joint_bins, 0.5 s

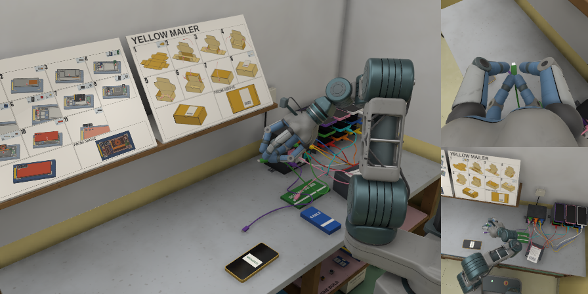R joints 76 65 14 112 -71 43 84, 57 -517 243, 59 -41 -69, -80 -30 -51, 17, tips 0 -26 157, 26 0 157, 0 9 156, -9 0 156. Torso joints 578. Base. Camera 877 217 854, -57 -67 -47, -75 66 -1

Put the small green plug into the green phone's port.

135 151 87 134 129 119 181 3 128 128 128 128 128 128 128 128 128 128 128 128 128 128 128 128
